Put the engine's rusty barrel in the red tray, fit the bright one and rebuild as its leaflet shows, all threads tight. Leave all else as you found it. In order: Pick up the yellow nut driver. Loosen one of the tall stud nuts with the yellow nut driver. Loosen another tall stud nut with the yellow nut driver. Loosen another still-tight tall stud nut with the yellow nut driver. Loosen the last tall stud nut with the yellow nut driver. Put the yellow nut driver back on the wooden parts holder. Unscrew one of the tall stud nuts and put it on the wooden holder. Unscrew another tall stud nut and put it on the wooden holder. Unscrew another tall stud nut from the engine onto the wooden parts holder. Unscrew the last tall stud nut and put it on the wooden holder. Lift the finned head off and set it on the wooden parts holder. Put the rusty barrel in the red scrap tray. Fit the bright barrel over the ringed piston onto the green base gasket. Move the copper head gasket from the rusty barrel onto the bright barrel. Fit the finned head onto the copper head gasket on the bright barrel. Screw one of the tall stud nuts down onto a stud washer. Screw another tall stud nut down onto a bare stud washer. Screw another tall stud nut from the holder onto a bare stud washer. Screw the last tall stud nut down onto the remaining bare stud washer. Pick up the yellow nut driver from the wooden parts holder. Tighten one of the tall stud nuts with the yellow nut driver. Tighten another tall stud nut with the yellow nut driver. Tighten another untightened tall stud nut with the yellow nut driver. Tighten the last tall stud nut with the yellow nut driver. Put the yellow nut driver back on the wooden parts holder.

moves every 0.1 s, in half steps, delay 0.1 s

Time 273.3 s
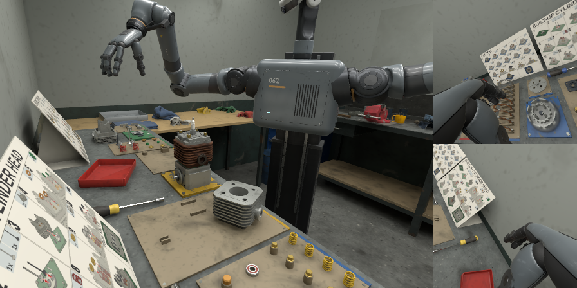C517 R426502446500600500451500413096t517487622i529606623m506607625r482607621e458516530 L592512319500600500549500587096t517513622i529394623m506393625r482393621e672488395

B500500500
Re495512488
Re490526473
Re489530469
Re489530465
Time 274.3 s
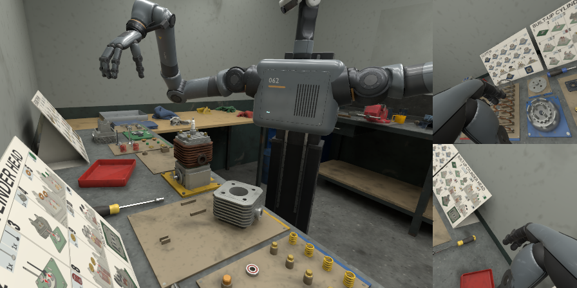C517 R425504443501600499443500418088t517494624i528598625m506599625r483599621e455522523 L592512319500600500549500587096t517513622i529394623m506393625r482393621e672488395

R494552432499568492500t500511500i499488500m500488500r501488500
R492554430499570492500t500511500i499488500m500488500r501488500
R493546442499560492500t500503500i500499500m500498500r501494500e486436475
R496534456498546494500t500511500i500495500m500497500r500495500
R497528462498540496500t499500500i500498500m500498500r500498500
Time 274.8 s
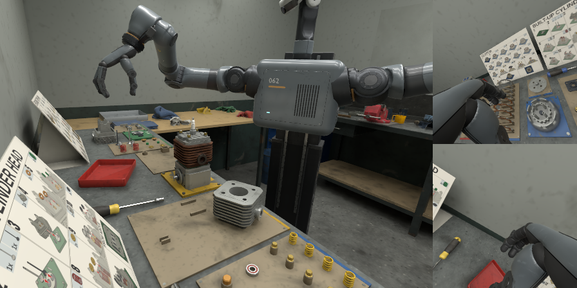C517 R424518426509600498406508467057t517509624i527583625m506583625r484582621e452503519 L592512319500600500549500587096t517513622i529394623m506393625r482393621e672487395

R495528466498540496500t500503500i500496500m500495500r500497500e493450466
R491530461498544496500t500509499i500494500e481500443
R492538452500550494500t502527495i499485498m500493499e473544418
R495544442499556492500t500501500i500499500m500499500e478544404
R495550436501564492500t500492501i500505500e483526397
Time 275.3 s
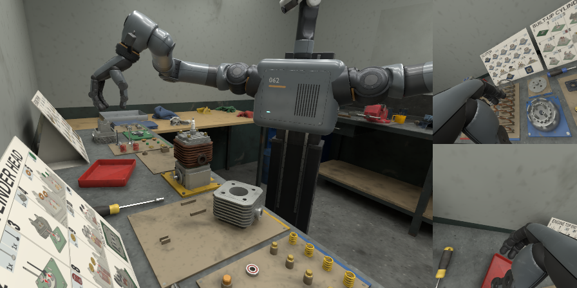C517 R422527415512599492401513509028t518529622i526570624m506576624r485579621e447504501 L592512319500600500549500587096t517513622i529394623m506393625r482393621e672488395

R496552432501568492500e493510394
R496554430499570492500e501504394
R494552432499572492500e509494397 Le500504498
R495550436500568494500e518488402 Le500508498
R495542444500560494500e519492414
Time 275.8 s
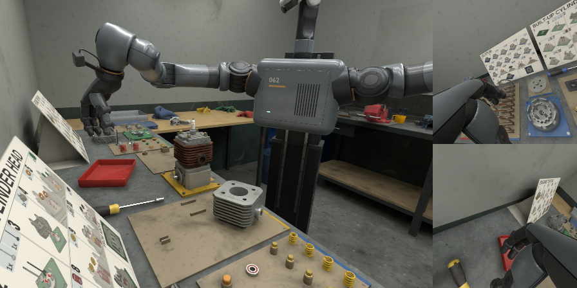C517 R421541396513598484429520567046t517516624i526578625m506578625r485578621e448504472 L592512319500600500549500587096t517513622i529394623m506393625r482393621e672488395

R497532460500544496500e519492438
R498520476500526498500e515490463
hold
R500500500498502500500
hold
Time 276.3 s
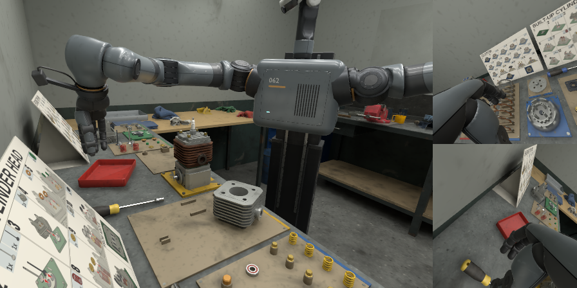C517 R420548388511598481451522585046t517516624i526578625m506578625r485578621e451502462 L592512319500600500549500587096t517513622i529394623m506393625r482393621e672488395

hold
R498516498e500498502
R496534496e502496496
R494552497e502506496
R494564495
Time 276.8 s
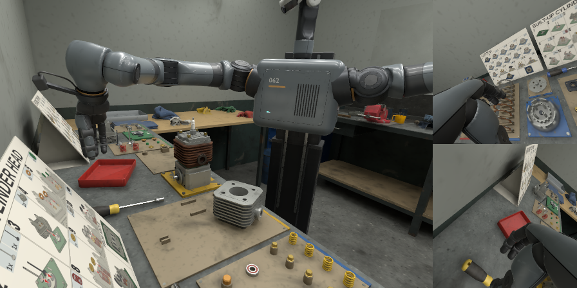C517 R419553387511597481451522585046t517516624i526578625m506578625r485578621e451502462 L592512319500600500549500587096t517513622i529394623m506393625r482393621e672488395

R494572495
R494572495
R494570495
R494568495
R494554497
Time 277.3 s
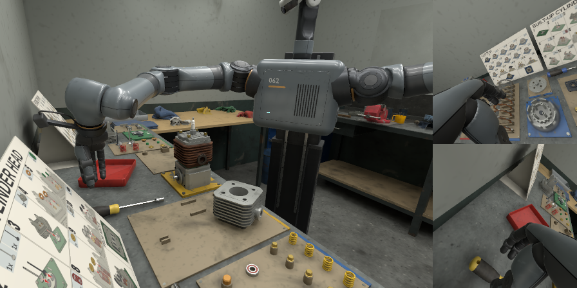C517 R418572386511597481451522584046t517516624i526578625m506578625r485578621e453511459 L592512319500600500549500587096t517513622i529394623m506393625r482393621e672488395

R498536498
R500516500
R500504500
hold
hold
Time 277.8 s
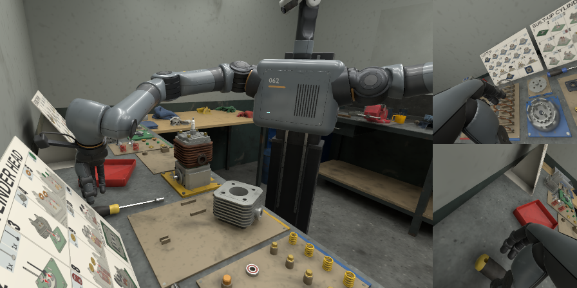C517 R417579385511597481451522584046t517516624i526578625m506578625r485578621e453513458 L592512319500600500549500587096t517513622i529394623m506393625r482393621e672488395

R500514500
R502528500
R502532502
R500528500e504506498
R500518500
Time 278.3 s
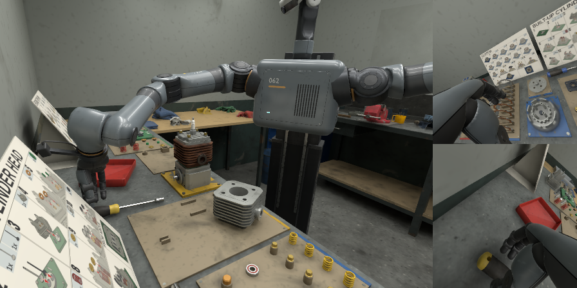C517 R417585385511597481451522584046t517516624i526578625m506578625r485578621e454516457 L592512319500600500549500587096t517513622i529394623m506393625r482393621e672488395

hold
hold
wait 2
R500504500
R500508500
R500510500
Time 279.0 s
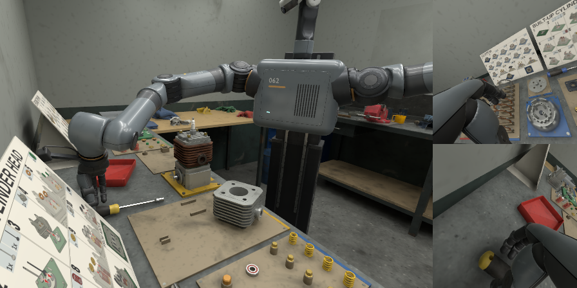C517 R417586385511597480451522584046t517516624i526578625m506578625r485578621e455516457 L592512319500600500549500587096t517513622i529394623m506393625r482393621e672488395

R500510500
R500510502
R500508502
R500508500
R502508500
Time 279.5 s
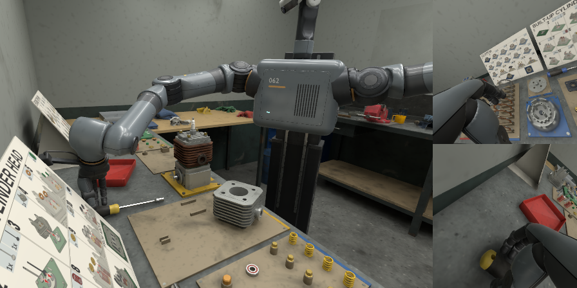C517 R417589386511597481451522584046t517516624i526578625m506578625r485578621e455517457 L592512319500600500549500587096t517513622i529394623m506393625r482393621e672488395

R502508500
R500508500
R500510500
R500500500
hold
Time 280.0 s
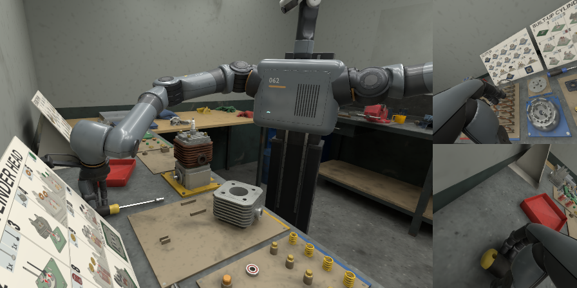C517 R417590386511598481451522585045t517516624i526578624m506578625r485578621e455518456 L592512319500600500549500587096t517513622i529394623m506393625r482393621e672488395

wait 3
Ri500501501
hold
R500500500
R500500500i500502500
hold
hold
Rt500504500i500495500m500496500r500496500
Rt500505500m500495500r500495500
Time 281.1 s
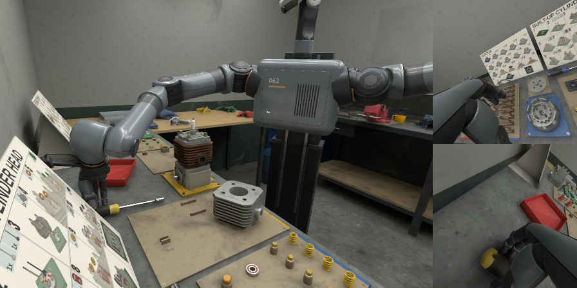C517 R417590385511597481451522584046t517516624i526578625m506578625r485578621e455518457 L592512319500600500549500587096t517513622i529394623m506393625r482393621e672488395

Rt500505500i499494500m500495500r500495500
Rt500505500i499494500m500495500r500495500
Rt500504500i499494500m500495500r500495500
Rt500504500i499493500m500495500r500495500
Rt500499500i499493500m500495500r500494500
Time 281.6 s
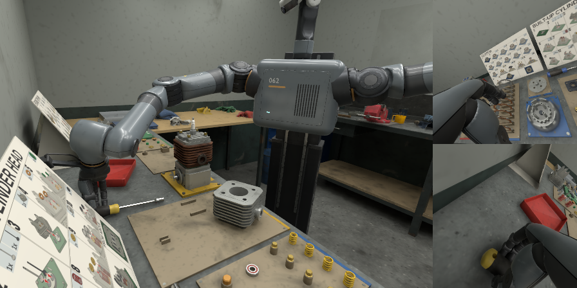C517 R417590385511597481451522584031t517522624i525569625m506570625r485570621e455518457 L592512319500600500549500587096t517513622i529394623m506393625r482393621e672488395

Ri500498500m500495500r500494500
Rt500505499i500496499m500499500r501493500
Rt502526493i499487496m500496498
Rt504542484i498478492m500491496r500494498
Rt506549477i498473488m500487494r501491497
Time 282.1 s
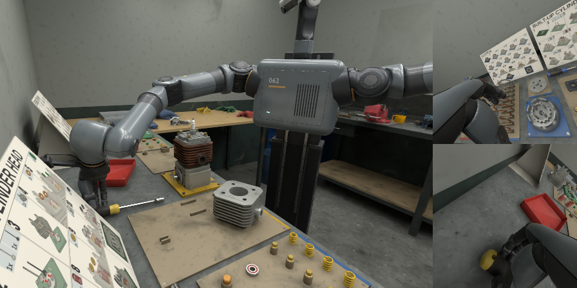C517 R417590386511597481451522584026t517523624i525565625m506566625r486564622e455518457 L592512319500600500549500587096t517513622i529394623m506393625r482393621e672488395

Rt506547478
Rt506547477i498471487m500486494
hold
hold
R500482500
R500462500
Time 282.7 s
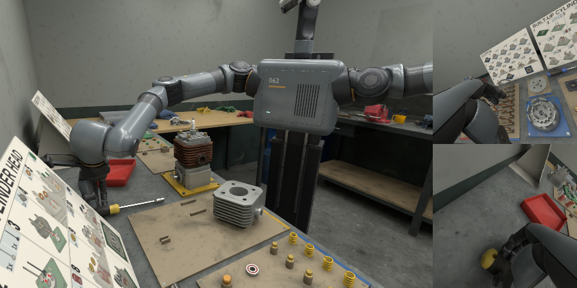C517 R417589385511597481451522584025t516524623i525565625m506566624r486564622e455517457 L592512319500600500549500587096t517513622i529394623m506393625r482393621e672488395

R500442500
R500428500
R504416498496498498500
R507406493490492499500
R513388487484486501500e483448532
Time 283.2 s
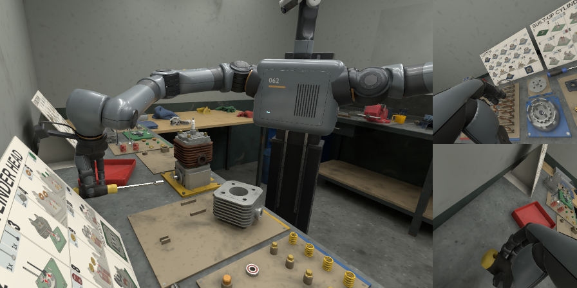C517 R418569384511597477449526582025t516524623i525565625m506566624r486564622e452509461 L592512319500600500549500587096t517513622i529394623m506393625r482393621e672488395

R518370478476480502500
R529358465468472503500t507547477r501490496
R540356452462466503500
R551364440456462504500
R558376431452460504500e498468518
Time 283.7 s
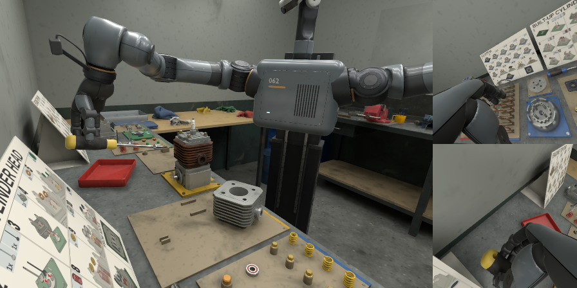C517 R427531372517586451429545554025t516524623i525565625m506566624r486564622e449497470 L592512319500600500549500587096t517513622i529394623m506393625r482393621e672488395

R562390431450458504500
R565402434450458504500
R563408441450458504500
R562412449450460504500
R559422459454462502500
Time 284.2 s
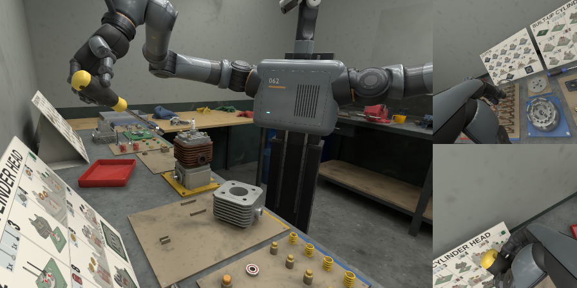C517 R445503354537558428415553499025t516524623i525565625m506566624r486564621e448495474 L592512319500600500549500587096t517513622i529394623m506393625r482393621e672488395

R552434470460466501500
R535452481470474502500
R521472488480484502500e499498508
R510488495490492499500e499498508
R502496500
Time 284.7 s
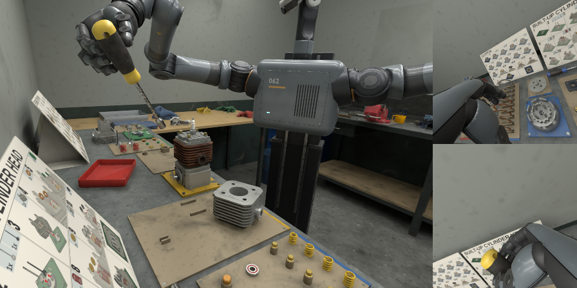C517 R454490349551541425417547469025t516524623i525565625m506566624r486564621e447496477 L592512319500600500549500587096t517513622i529394623m506393625r482393621e672488395

hold
hold
hold
B499500501
B494500509
B483500525
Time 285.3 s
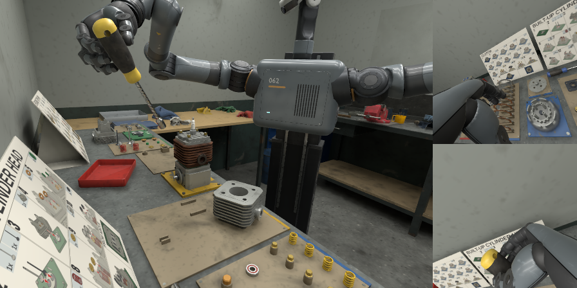C517 R454491349552541425418547469025t516524623i525565625m506566624r486564621e447496477 L592512319500600500549500587096t517513622i529394623m506393625r482393621e672488395

R506496503 L506498503 B472499544
R515490507t508547477m500487495 B463498558
L513494509 B457497565
B456497565
B458498560
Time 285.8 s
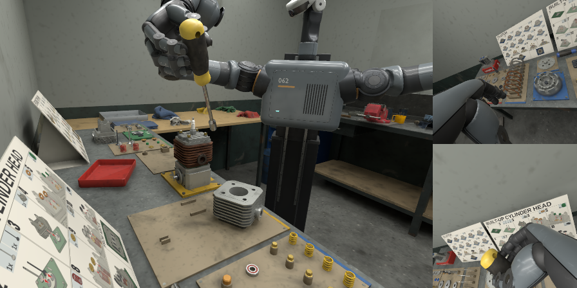C517 R491490344565541436425547454025t517524623i525565625m506566624r486563621e457496469 L631512341500600500531500595096t517513622i529394623m506393625r482393621e692488427

B464498550
B473499537
L496502496 B485499521
R496504494 B495500503
L493504491 B500500489
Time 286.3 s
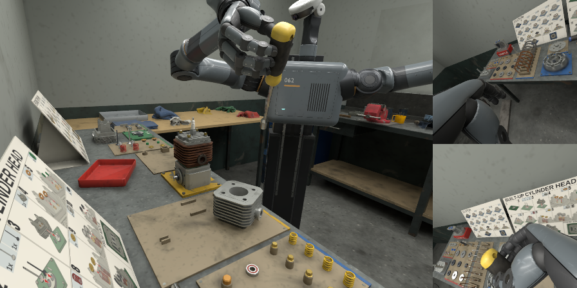C517 R517490348574541446432547443025t517524623i525565625m506566624r486563621e468496465 L657512365500600500517500599096t517513622i529394623m506393625r482393621e707488463

B500500476
R494500500 L494498500 B499500464
R495496508 B498500454
L499496506 B497500444
R498498504 B496500436
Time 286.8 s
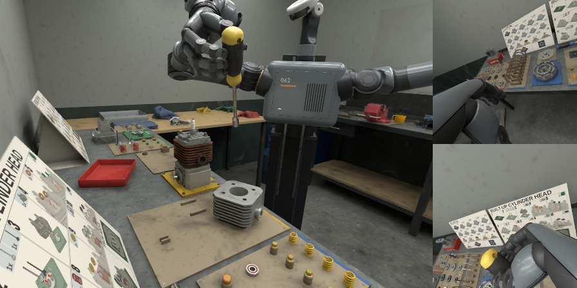C517 R493490360565541436425547454025t517524623i525565625m506566624r486563621e462496484 L634512357500600500531500595096t517513622i529394623m506393625r482393621e698489447

B496500429
L498500498 B497500425
B497500422
B496500422
B496500424
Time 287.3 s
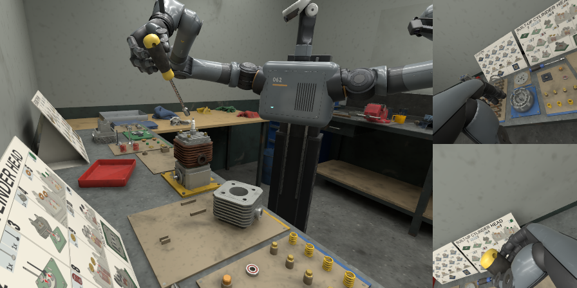C517 R455491394545541421415547476025t517524623i525565625m506566624r486563621e459496522 L589512351500600500556500583096t517513622i529394623m506393625r482393621e676489420

B496500428
B496500434
B497500443
B498500453
L502500500 B498500463
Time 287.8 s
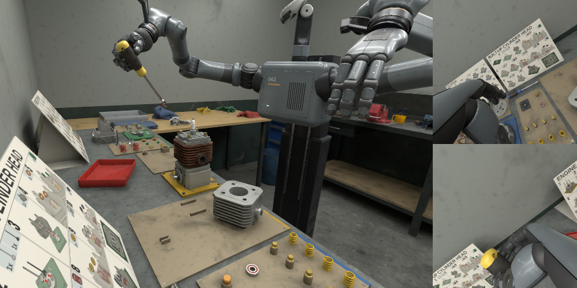C517 R431490430526541412412547496025t517524623i525565625m506566624r486563621e466496553 L552512357500600500574500567096t517513622i529394623m506393625r482393621e653489404

L504500500 B498500475
R504498498 B499500488
R506498496 L506500498
hold
hold
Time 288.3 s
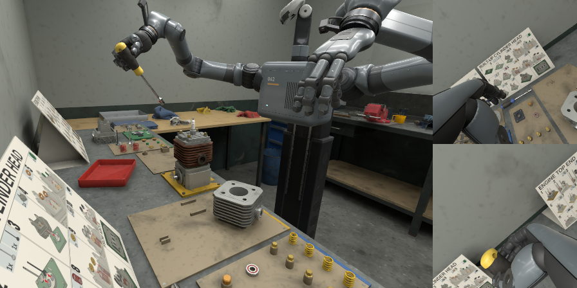C517 R428490437521541411412547501025t517524623i525565625m506566624r486563621e468496559 L546512359500600500577500564096t517513622i529394623m506393625r482393621e648488402

hold
R498500502
hold
hold
hold
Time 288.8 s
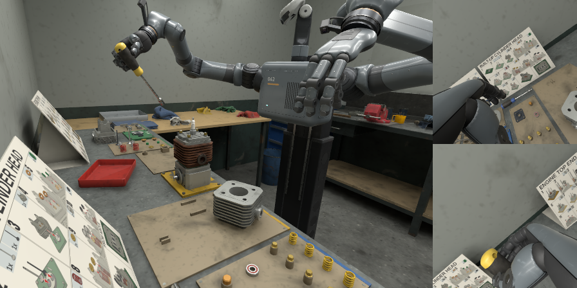C517 R428490437521541411412547501025t517524623i525565625m506566624r486563621e468496559 L546512359500600500577500564096t517513622i529394623m506393625r482393621e648488402

hold
R502498500e495530484
Re492554473
Re495564466
R500498498e497562458
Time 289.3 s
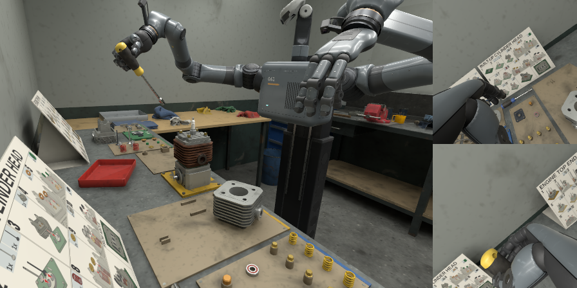C517 R428490437521541411412547501025t517524623i525565625m506566624r486563621e467505554 L546512359500600500577500564096t517513622i529394623m506393625r482393621e648488402

Re500562452
Re506564449
R502498500e511564443
R502496500e515556437
Re519552436
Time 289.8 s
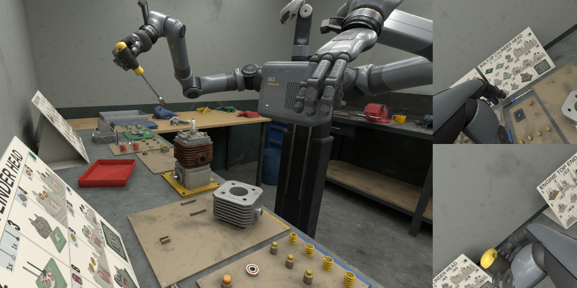C517 R428490437521541411412548501025t517524623i525565625m506565624r486563621e468519543 L546512359500600500577500564096t517513622i529394623m506393625r482393621e648488402

R500498498500500502500e523544434
Re531552417
Re524532446
R502498498500500500500
hold
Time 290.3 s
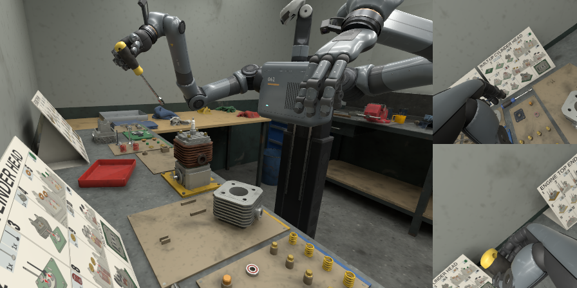C517 R428491437521541411412547501025t517524623i525565625m506565624r486563621e473530527 L546513359500600500577500564096t517513622i529394623m506393625r482393621e648488402

hold
hold
R508498501492496501500
R516498503484492503500
R525502508472486506500
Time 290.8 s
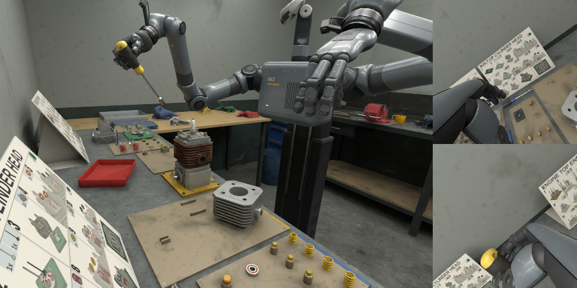C517 R429490437522538410411546497025t517524623i525565625m506565624r486563621e474531527 L546512359500600500577500564096t517513622i529394623m506393625r482393621e648488402

R533504513463480509500
R538508519455478512500
R542514521451478512500
R548520516459480509500
R553522508468484507500
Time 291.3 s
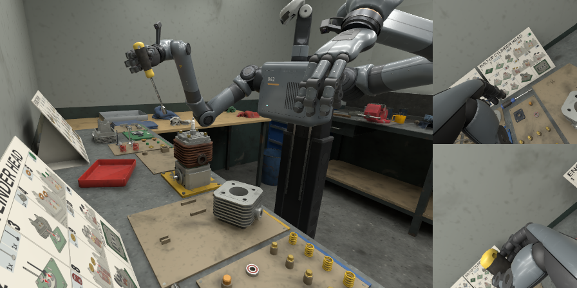C517 R441492442538503408411528465025t517524624i525565625m506565624r486563621e487555534 L546512359500600500577500564096t517513622i529394623m506393625r482393621e648488402

R556522499480490504500
R554522496488494503500t506547478i498472488m500488496r501490496
R546516494494496500500
R532512495496498500500
R516506497498498500500
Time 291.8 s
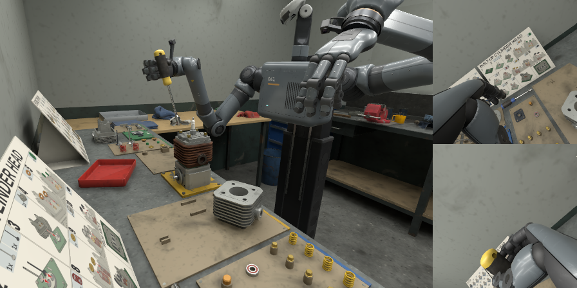C517 R453497441543494410412521457025t517524624i525565625m506565625r486563621e497564536 L546512359500600500577500564096t517513622i529394623m506393625r482393621e648488402

hold
hold
hold
R499508506498502500500
R497516512498504500500
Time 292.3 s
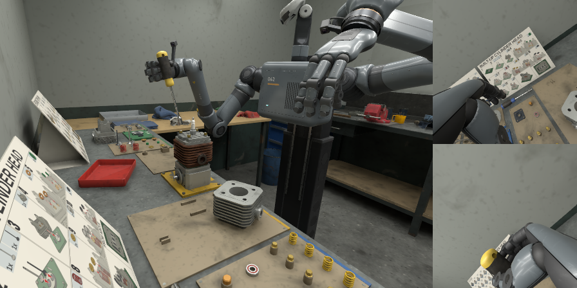C517 R454498441543493410412521457025t517524624i525565625m506565625r486563621e498565536 L546512359500600500577500564096t517513622i529394623m506393625r482393621e648488402

R497516512498504500500
R497514510498504500500
R497510506
hold
hold
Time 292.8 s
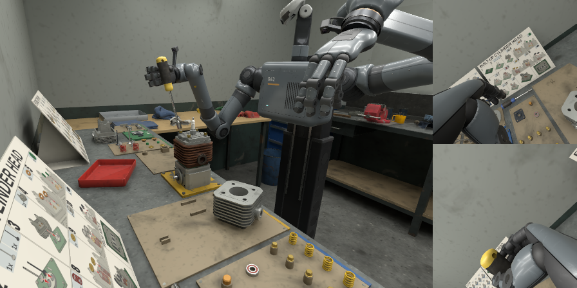C517 R453501443540492409411520459025t517524624i525565625m506565625r486563621e501567539 L546512359500600500577500564096t517513622i529394623m506393625r482393621e648488402

hold
R502500500
R504504500500502500500
R504506500
R502506500
hold
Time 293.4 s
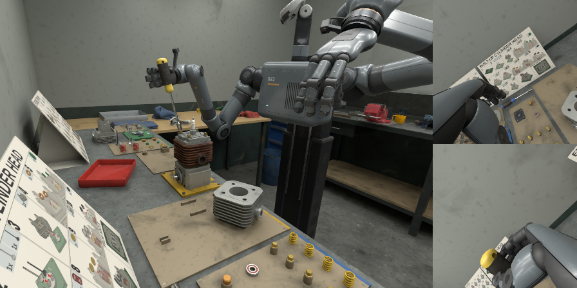C517 R453502443539493408411520460025t517524624i525565625m506565625r486563621e502568539 L546512359500600500577500564096t517513622i529394623m506393625r482393621e648488402

R500502502
R502502502502508498500
R506500503504522500500
R512498503508532501500
R514498503508536499500
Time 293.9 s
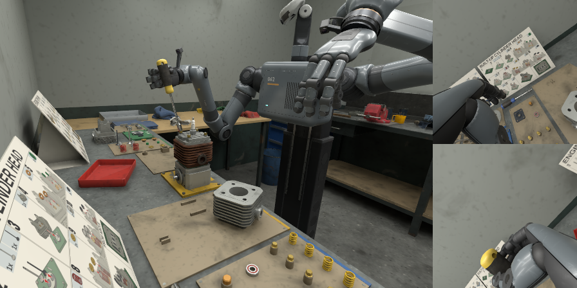C517 R454503443526496404406521473025t517524624i525565625m506565625r486563621e506570537 L546512359500600500577500564096t517513622i529394623m506393625r482393621e648488402

R512500501508536499500
R510500499508536499500
R516498499506528503500
R528494500503514512500
R534494501500504518500
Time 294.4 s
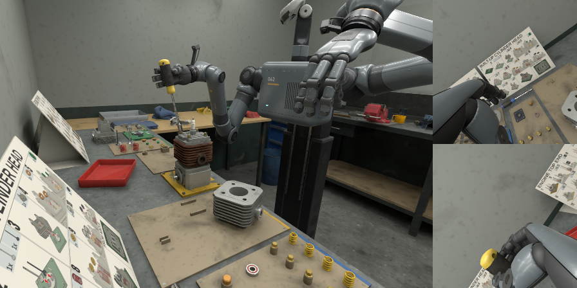C517 R458502443500502400402518500025t517524624i525565625m506565625r486563621e513572532 L546512359500600500577500564096t517513622i529394623m506393625r482393621e648488402

R534498501500500520500
R532500499500500520500
R532502499500500520500
R524502498499500516500t505547478m500488495r501491496
R512500499
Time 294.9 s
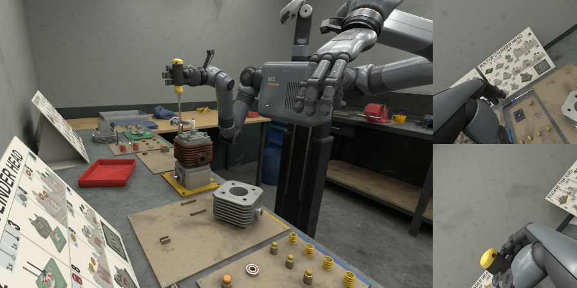C517 R466502443499502400400499501025t517524624i525565625m506565625r486563621e517575537 L546512359500600500577500564096t517513622i529394623m506393625r482393621e648488402

hold
hold
hold
R496500500500482500500e463490535
R494502499500464500500
R492502501500456500500
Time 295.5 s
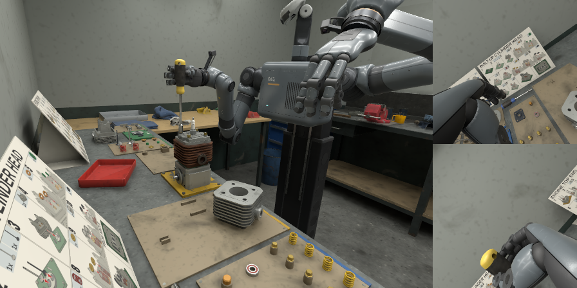C517 R466502443508502400400498492025t517524624i525565625m506565624r486563620e511573543 L546512359500600500577500564096t517513622i529394623m506393625r482393621e648488402

R492502501500456500500r500492497
R494502499500456500500
R496504494502454500500e433450560
R494504495502454500500
R492504497502454500500
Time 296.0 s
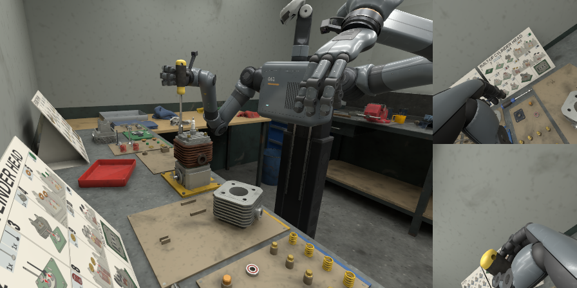C517 R466502443547502412412498453025t517523624i525564625m506564624r486562620e495562557 L546512359500600500577500564096t517513622i529394623m506393625r482393621e648488402

R494504497502454500500
R494504495502454500500t506549477r500494498
R494504495500456500500
R496502496500460500500
R498502498500482500500
